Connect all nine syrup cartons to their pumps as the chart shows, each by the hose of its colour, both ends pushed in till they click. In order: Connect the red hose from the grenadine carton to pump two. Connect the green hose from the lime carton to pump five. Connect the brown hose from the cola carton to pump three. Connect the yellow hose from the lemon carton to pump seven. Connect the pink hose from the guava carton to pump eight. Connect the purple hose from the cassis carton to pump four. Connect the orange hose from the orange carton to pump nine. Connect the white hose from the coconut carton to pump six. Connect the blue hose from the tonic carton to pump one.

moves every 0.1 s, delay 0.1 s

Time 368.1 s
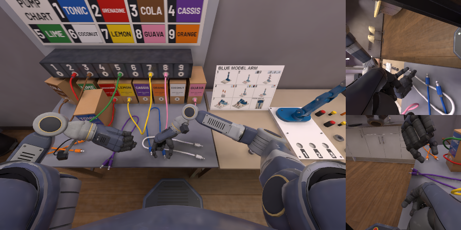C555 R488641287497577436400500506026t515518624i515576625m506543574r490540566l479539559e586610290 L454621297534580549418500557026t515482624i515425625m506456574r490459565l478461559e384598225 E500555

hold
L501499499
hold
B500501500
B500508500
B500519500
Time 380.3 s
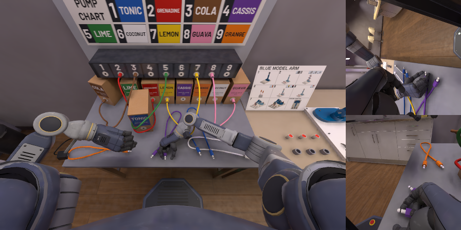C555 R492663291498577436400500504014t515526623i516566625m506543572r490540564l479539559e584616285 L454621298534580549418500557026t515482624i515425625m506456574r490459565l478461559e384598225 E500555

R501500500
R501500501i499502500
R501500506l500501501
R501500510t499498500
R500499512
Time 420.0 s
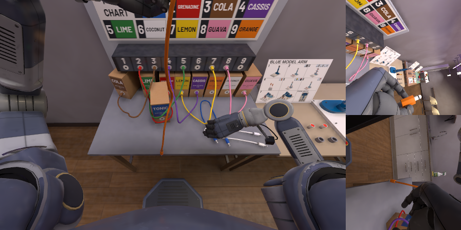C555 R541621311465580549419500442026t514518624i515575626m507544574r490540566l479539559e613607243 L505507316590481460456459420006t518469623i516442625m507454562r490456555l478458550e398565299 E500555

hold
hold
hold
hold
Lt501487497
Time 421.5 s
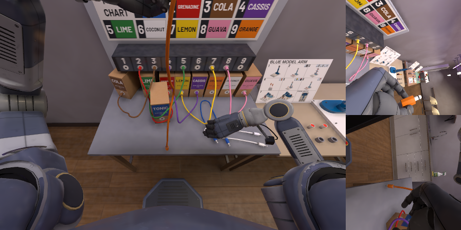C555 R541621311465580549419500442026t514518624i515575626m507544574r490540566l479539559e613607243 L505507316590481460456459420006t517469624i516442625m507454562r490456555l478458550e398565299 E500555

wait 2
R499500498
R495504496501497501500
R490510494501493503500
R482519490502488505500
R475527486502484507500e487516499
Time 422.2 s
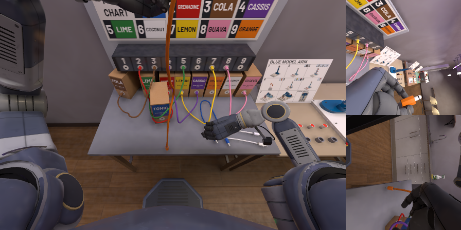C555 R538623309461579548422499438026t514518624i515575626m507544574r490540566l479539559e611609243 L505507316590481460456459420006t517469624i516442625m507454562r490456555l478458550e398565299 E500555

R471532484502482509500e486517501
R470533483502480509500
R470532485502481508500
R470529487502484507500
R471525492502489505500
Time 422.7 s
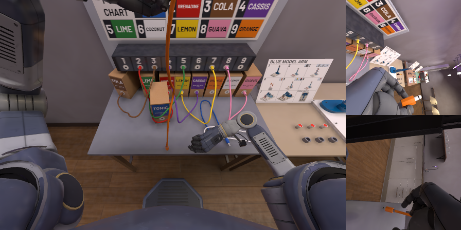C555 R522640301435569533448491415026t514518624i515575626m507544574r490540566l479539559e603618244 L505506316590481460456459420006t517469624i516442625m507454562r490456555l478458550e398565299 E500555

R472520498501494502500
R474517501 Lt500487496
R477514503
R483509502500500500500e493503510
R490506502
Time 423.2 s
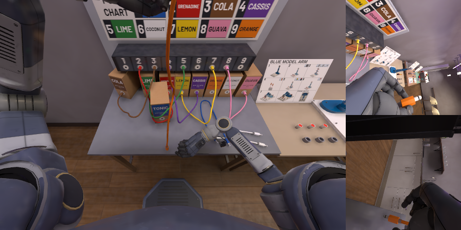C555 R507651300429566526458490410026t514518624i515575626m507544574r490540566l479539559e595623251 L505506316590481460456459420006t516469624i516442625m507454562r490456555l478458550e398565299 E500555

R495502500
R499500499
hold
hold
Lt503487496
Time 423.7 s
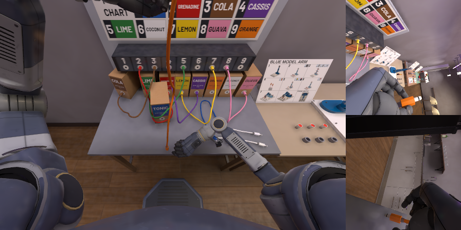C555 R504653300429566526458490410026t514518624i515575626m507544574r490540566l479539559e594624252 L505507316590481460456459420006t515469624i516442625m507454562r490456555l478458550e398565299 E500555

R499500499t500504500i500495500
R493503499t500505500i500494500
R486506499500500499500t500505500i500494500
R481508499499500498500t500504500i500494500
R480508501t500504500i500494500
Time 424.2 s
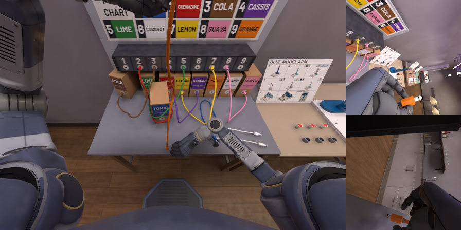C555 R500655300430566526458491410018t515523624i515569626m507544574r490540566l479539559e593625254 L505507316590481460456459420006t516469624i516442625m507454562r490456555l478458550e398565299 E500555

R482506503t500504500i500494500
R486504504t500505500i500494500
R493502503t500505500i501494500
R497500500t500505500i501493500
Rt500505500i501493500
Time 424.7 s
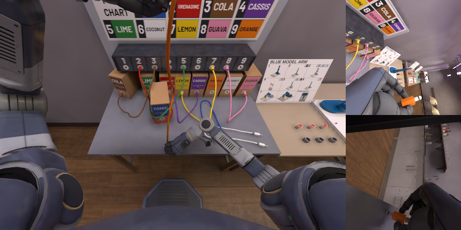C555 R493657302430567525458490410007t515529625i516560626m507544574r490540566l479539559e588626259 L505507316590481460456459420006t516469624i516442625m507454562r490456555l478458550e399565299 E500555

Rt501504499i501494498
Rt501512496i502488495m500500497r500500498l500500498
Rt502519494i503482492r500500497l501500497
Rt502519493m500500497
R501498499t502520494i503481493m500500497r500500497l501501498
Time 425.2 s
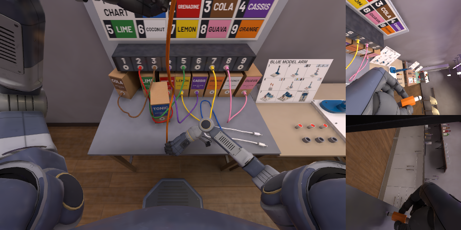C555 R493657302430567525458490410005t515530624i516558626m507544572r490540564l479539557e588626259 L505507316590481460456459420006t516469624i516442625m507454562r490456555l478458550e398565299 E500555

R501489499m500500497r500500497l500500498
R500479499m500500497l500500498
R500472499500500498500m500500497r500500497l500500498e507492513
R501469501498502495500e509489519 L500500499
R504468503494507487500i504481492m500500497r500501497l500501498e510482531 L499502499500499501500
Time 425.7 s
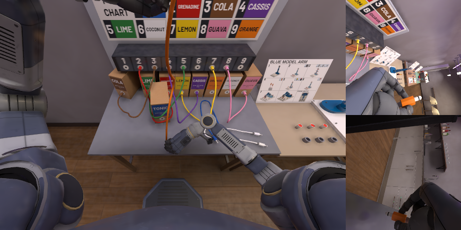C555 R493648302432569525457491410005t514531624i516558626m507544567r491540560l479540554e590625262 L505507316590481460456459420006t516469624i516442625m507454562r490456555l478458550e398565299 E500555

R506468506490512477500 L496507498499498503500
R506468507486514473500t503519494m500500497l500501498 L490520495498494509500e481493483
R506469508483515472500m500501498r499501498 L483533494496489515500
R506469509481515472500 L479539492495486517500
R506470510479515473500t505519494r499501499l500501499e482456548 L479541492494486518500t503484495i502518493m500501501
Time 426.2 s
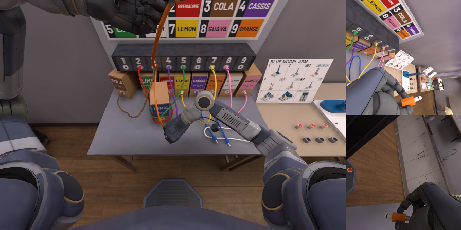C555 R498630306481597513433496426005t513531624i520557626m507545563r490542556l478541551e589604293 L498520314597498475477448417006t516469624i516442625m507454562r490456555l478458550e388561288 E500555

R507471511478516476500e481460538 L481541493494486519500t503480493i503521491l500501501
R508472511478517478500t506519494r500501500e484468527 L482541493494487519500t504477491i505524489
R509475507483523484500e495479513 L482542493493487519500t504474490i505526488
R509478504491530488500e511487500 L482541493493487518500t504472488i506529485e494491487
R510481501495534491500t506519494e520490493 L483541492493488518500t504470487i507531484e499497498
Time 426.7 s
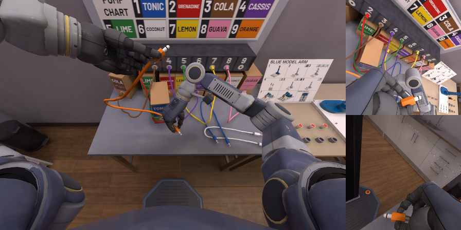C555 R503617310513597480411502454005t514531624i520557626m507545563r490543556l478542551e584590304 L488543313596527497515437423005t517468624i516442625m507455563r490456556l478459551e381554274 E500555

R509482500497536492500e523489491 L484541493492489518500e502498504
R509482501496537492500t507520493e522488491 L483541494491489518500e504498508
R509481501495537493500e520487491 L483540495491489517500e505497509
R509481500494536494500e519486491 L486533496492492514500e505498509
R509481500494536494500e518484491 L491523496494494511500e503496507
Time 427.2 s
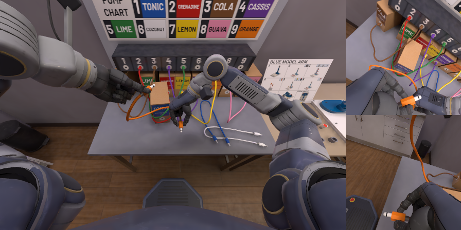C555 R507607310508593465403516519005t516531624i520558626m507545563r490543556l478542551e595583300 L478566311582556509550437440004t517468624i516442625m507455563r490456556l478459551e381553275 E500555

R509481500493536495500e517483491 L496512497
R509481500492536496500 L499503498t503474489i506528486
R510482499491535497500 L500499498500500501500t502482494i504521491m500499499l500499499
R510482499491535498500t506519494i500480492 L500499499t501489497i502514495
R510481499491536499500e514480489
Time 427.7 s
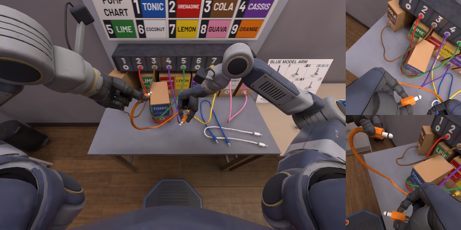C555 R512596310486587452437530572005t517532624i520558626m507545563r490543556l478542551e605574295 L476571310578562510556439445005t517469624i516442625m507455562r490456556l477458550e382552277 E500555

R511481499491535500500i498479491e513478488 Lt501487496l501500500
R511482498491535501500i496478490e513481487
R510482498491535502500i499479491e512481487
R510482498491535504500i502481493
R510481497492534505500t501519494i499479491
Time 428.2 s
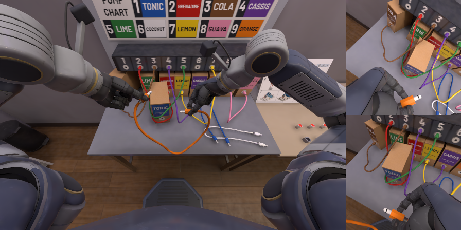C555 R516586311454578459493543590005t521531625i523558626m507545563r490543556l478542551e612564288 L476571310578562510556439445006t517469624i516442625m507454562r490456555l478458550e382552277 E500555

R510481496492534505500
R510482496493534506500t500518494i501480492
R509482496494534507500i496478490e509479483
R508482496495533508500t503519494e504484489
R507485496496529507500i501480491e499497501
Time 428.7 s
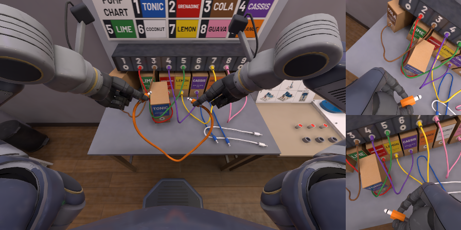C555 R521574310425566493545557569005t520531625i516558626m507545563r490543556l478542551e618552278 L476571310578562510556439445006t517469624i516442625m507454562r490456555l478458550e382552277 E500555

R506488497498523505500i503482493e498500505
R503493499499513503500t499519494
Rt499519493i501481492
hold
Rt498519494i503482493
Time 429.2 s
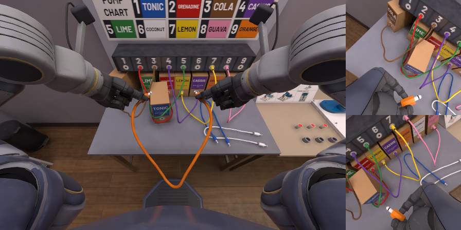C555 R522571310422562509556561556005t522531624i516558626m507545563r490543556l478542551e617552279 L476571310578562510556439445006t517469624i516442625m507454562r490456555l478458550e382552277 E500555

hold
hold
Rt498519494
L501500498
hold
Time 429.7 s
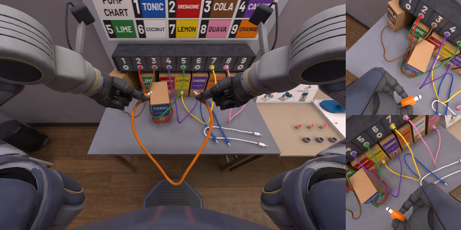C555 R522571310422562509555561556005t520531625i516558626m507545563r490543556l478542551e617552279 L476571310578562510556439445006t517469624i516442625m507454562r490456555l478458550e382552277 E500555

Rt498518493i504481492
hold
hold
hold
hold
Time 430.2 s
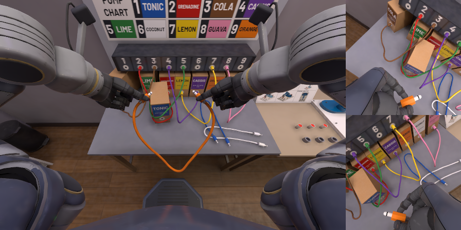C555 R522571310422562509555561556005t515531624i520558626m507545563r490543556l478542551e617552279 L476571310578562510556439445006t517469624i516442625m507454562r490456555l478458550e382552277 E500555

Lt500487496i503515494m500500501
Rt504519495i499480492
Le503511509
Rt506519494i502481492 Le508521518
Le511526522
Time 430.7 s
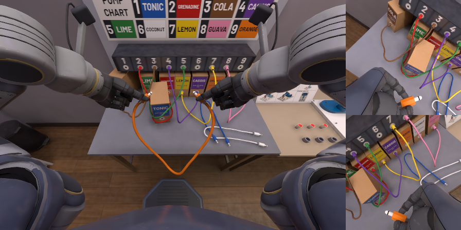C555 R522571311422562509555561556005t516531625i516558626m507545563r490543556l478542551e617552279 L476571310578562510556439445006t516470624i517442625m507454563r490456555l478458550e382554279 E500555

Rt502519493 Le510522518
hold
R500499498
hold
hold
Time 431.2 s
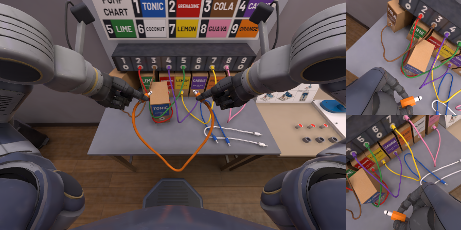C555 R522571310422562509555561556005t517531624i519558626m507545563r490543556l478542551e617552279 L476571310578562510556439445006t516470624i517442625m507454563r490456555l478458550e386561286 E500555

hold
Re499503503
Re495512511
Re492522518
Re489526521
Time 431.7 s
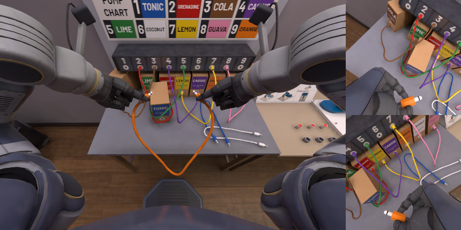C555 R522571310422562509555561557005t517531624i519558626m507545563r490543556l478542551e615557284 L476571310578562510556439445006t516470624i517442625m507454563r490456555l478458550e386561286 E500555

Re490518516
Rt503519494i501480492 Lt502486496i501514495
hold
hold
hold
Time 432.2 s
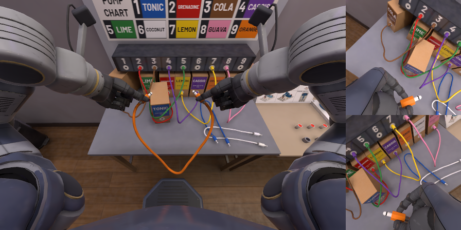C555 R522572310422562509555561556005t517531624i521558626m507545563r490543556l478542551e612562287 L476572310578562510556439445006t516469624i516442625m507454563r490456555l478458550e386562285 E500555

Rt504519494i498479491
B500498500
B502491500
B504480501
B506470501
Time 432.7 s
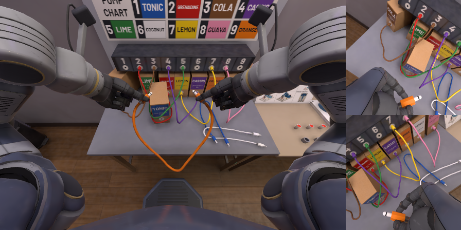C555 R523571310423563509556561557005t517531624i522557626m507545563r490543556l478542551e615562288 L477572310578562510556438445006t516469624i516442625m507454563r490456555l478458550e388562286 E500555

Rt505519494 B508461501
B510453501
B511446502
B511441502
B512437501
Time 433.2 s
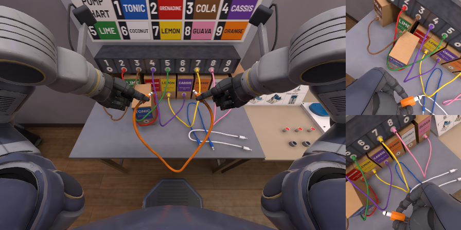C555 R522572310422562509555561556005t518531624i522557626m507545563r490543556l478542551e613562287 L476572310578562510556439445006t516469624i516442625m507454563r490456555l478458550e387562285 E500555

B513436501
Rt505519494 B513436502
B512437502
B512440502
B511446502
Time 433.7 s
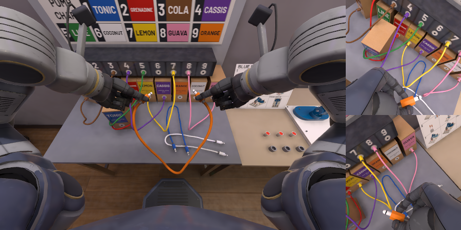C555 R522572310422562509555561556005t520530624i522557626m507545563r490543556l478542551e609562286 L476572310578562510556439445006t516469624i516442625m507454563r490456555l478458550e382562285 E500555

R498499498500500500500 B510452501
B508460501
B506469501
B504478501
B502488500
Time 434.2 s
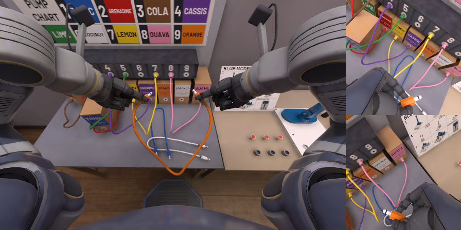C555 R522572310422562508555562556006t520530624i522557626m507545563r490543556l478542551e610562287 L476571310577563510557439445006t516469624i516442625m507454563r490456555l478458550e383562285 E500555

hold
hold
hold
hold
hold
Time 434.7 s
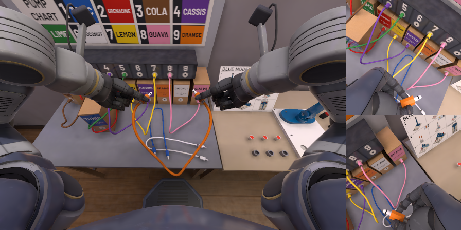C555 R522571310422562509555561556006t520530625i522557626m507545563r490543556l478542551e613562288 L476572310578562510556439445006t516469624i516442625m507454563r490456555l478458550e387562285 E500555

hold
hold
hold
hold
hold
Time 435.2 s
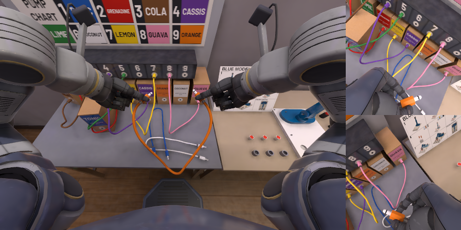C555 R522571310422562509555561556006t520530625i522557626m507545563r490543556l478542551e613562287 L476571310578562510556439445006t516469624i516442625m507454563r490456555l478458550e386562285 E500555

hold
hold
R500500499 L500500499
R499503504500502500500e503495496 L501506501501498501500e496495496
R498508511500505501500e505490492 L503513504501496501500e494489492
R498514520499509501500e503495497 L505524509501494502500e498494498
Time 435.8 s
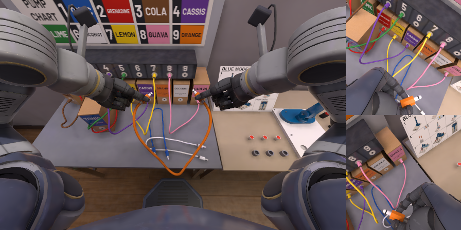C555 R522573312422562510556562555006t520530625i522557626m507545563r490543556l478542551e614560286 L477574311577563512558440445006t516469624i516442625m507454563r490456555l478458550e385559284 E500555

R498519529499513502500e497501505 L507533513502492503500t502483495i503517493e506500507
R497522534499515502500e493503510 L509539515503490503500t502480493i504520491e510501513
R497523536499515502500e490507513 L509541516503489504500t503477491i505524489e515506520
R496524536499516502500 L509540517503488504500t503474490i504526487
R496524536499516502500 L509539520502487503500t504471488i504529485
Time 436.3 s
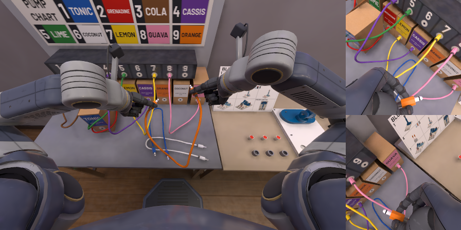C555 R520583328424560526565564540006t520530625i522557626m507545563r490543556l478542551e611561289 L480591319571566525568444453005t516469624i518442625m507454563r490456555l478458550e389560289 E500555

R496523535499516502500 L508537523501487502500t504470487i506530484e523524522
R496523535500516502500 L507536526501487501500e525549517
R495524536500516503500 L507535527501486501500e527563511
R495524536500516503500e480519516 L507536527500486501500e529558505
R495523536500516502500e473538517 L506537527500486501500e527547501
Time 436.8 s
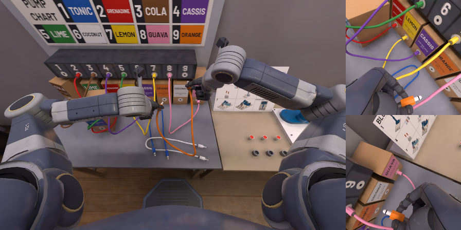C555 R518598351433557548571569517006t520530625i522557626m507545563r490543556l478542551e601569299 L484613334560567544580447471005t516469624i516443625m507454563r490456555l478458550e405585299 E500555

R495522536500515502500e468548514 L505536528500487502500e526540499
R497519534500512502500e472535510 L502536530499490502500e523539493
R498515531500509501500e479518508 L500537531498492502500e522540488
R499508526501505501500e483512506 L497538531498494502500e523538486
R499504520501502501500e486512504 L496537531497495502500t502468486i506532483e523533486
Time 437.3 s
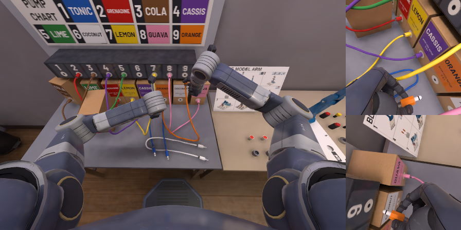C555 R517607369443556560571570502006t520530625i522557626m507545563r490543556l478542551e589583304 L485632350549570552585449487005t517469624i516443625m507454563r490456555l478458550e415602296 E500555

R500501512e489510502 L496534530497496502500e521522491
R500500505e492508501 L497531528498497501500e516509499
R501500501 L498524524e510501504
R500500500 L499518521500499500500
L499512515
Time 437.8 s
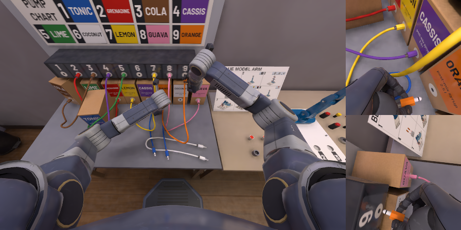C555 R516609376444555562570571501006t520530625i522557626m507545563r490543556l478542551e585588305 L484649366544573552587451494005t515468624i516442625m507454563r490456555l478458550e424611293 E500555

L500507509
L499502504t504471488i506530485
Lt503479493i504523491m500500499
Lt502485496i503517494
L500500499
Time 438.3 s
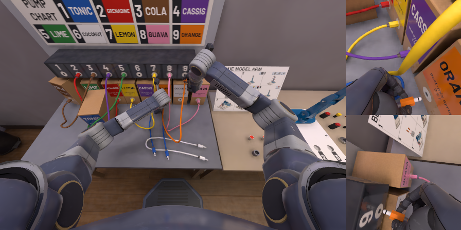C555 R516609376444555562570571501006t520530625i522557626m507545563r490543556l478542551e585588305 L483653371544573552587451495005t514469624i516442626m507454562r490456555l478458550e426611295 E500555

Lt502483496
Lt502483495
hold
R500499499499500500500
R501499499496497500500
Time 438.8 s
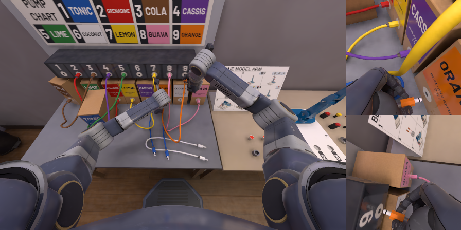C555 R516609376444555562570571501006t520530625i522557626m507545563r490543556l478542551e585588305 L484653371544573552587451495006t514469624i517442626m507454562r490456555l478458550e426611295 E500555

R501499499493493500500
R501499499492492500500
R501499500492493500500
hold
R500499499499499500500
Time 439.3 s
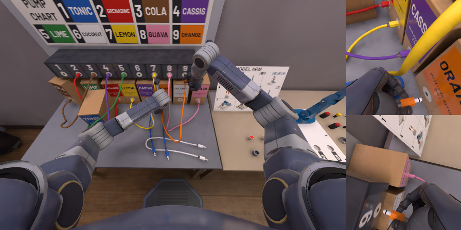C555 R517609376438562549570571500006t520530625i522557626m507545563r490543556l478542551e584586306 L483653371544573552587451495006t514469624i517442626m507454562r490456555l478458550e426611295 E500555

hold
hold
R499500502 L500499502500495500500
R499500506 L500499505499491500500
R499499508 L500499505499492501500
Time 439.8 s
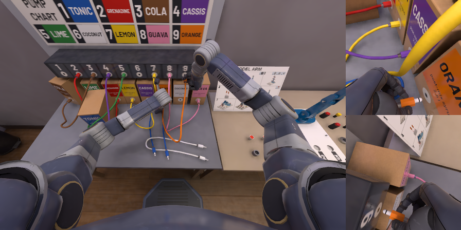C555 R517609377438562547570571500006t520530625i522557626m507545563r490543556l478542551e584585306 L484653372541573554587451499006t514469624i517442626m507454562r490456555l478458550e427611295 E500555

R500499507 L500499503500495500500
R500499504 L500499503
R499499502 L499499503
R499499500502501500500 L499499504
R500499499503503500500 L500499505
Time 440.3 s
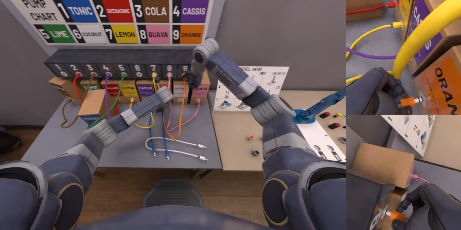C555 R516609380438562548570571500006t520530625i522557626m507545563r490543556l478542551e582585307 L483653375538574556587452505006t514469624i517442626m507454562r490456555l478458550e430609298 E500555

R500500499505505500500
R500500499507507500500
R500500499506507500500
R500499499505506499500e501501499
hold
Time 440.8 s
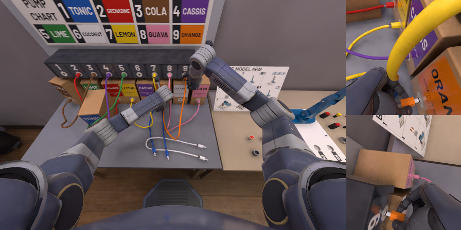C555 R517609380443557560570571500005t519530625i521557626m507545563r490543556l478542551e583587306 L483653376538574556587452505006t514469624i517442626m507454562r490456555l478458550e431609298 E500555

R501499500502501500500
hold
hold
hold
hold
R500497503496499500500t504524492i499476489 L500500502501499500500
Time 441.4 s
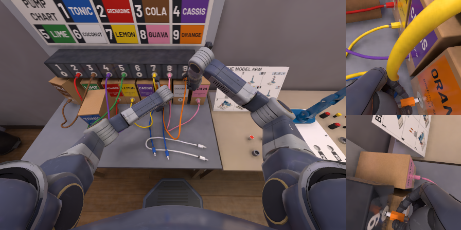C555 R517609380444555562571571500005t519530624i521557626m507545563r490543556l478542551e583587306 L483653376538574556587452505006t514469624i517442626m507454562r490456555l478458550e431609298 E500555

R500496506492499500500t505532487i501469483 L501500505502498500500
R500497508492501500500t506533486 L502499507501497500500t503482495i502519493m499500501
R500498509494503500500t508533485i506470484 L502498509500496500500t504479493i503522491
R500498511495505500500i506471485 L502498511499496501500t505476491i505526489
R500498514495506500500 L502499511498495501500t505473490i506529487
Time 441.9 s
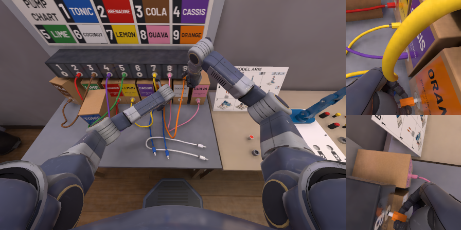C555 R516608383445562556571570491004t516531624i516557626m507545563r490543556l478542551e578583311 L484652379534574558587452509005t513468624i517441626m506454563r490456555l478458550e435607302 E500555

R500498516496506500500t503531486i507468483 L503498513498495500500t506471488i505532484e513487512
R500498518496505500500 L503499515498495500500t507469487i507535482
R499499515496504500500 L503498516498495500500i507536482
R498499510498503500500t506528488 L503498514499496499500t510470487
R497499508 L502498510500498499500
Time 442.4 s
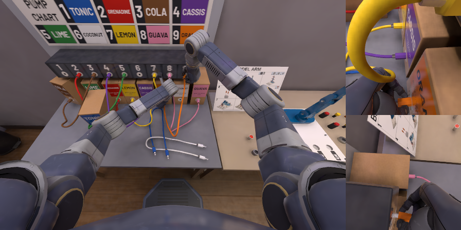C555 R516607387450567555570569479002t511535622i515561626m507545563r490543556l478542551e572579314 L484652383528577557586454520002t508465623i516440627m506454563r490456555l478458550e440603306 E500555

R497499507500500501500t510526489
Li508538481
hold
hold
hold
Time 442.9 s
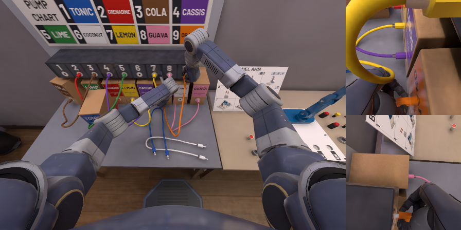C555 R516607388451568554569568477002t511536622i515561626m507545563r490543556l478542551e571579315 L484652383527578557586454522001t506463622i515439627m506454563r490456555l478458550e441602307 E500555

Rt511526489
hold
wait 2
R497500505t506514496i503481494
R498500502502500500500t499500500i500499500
R498500498504498500500t500498500i500501500e509501497
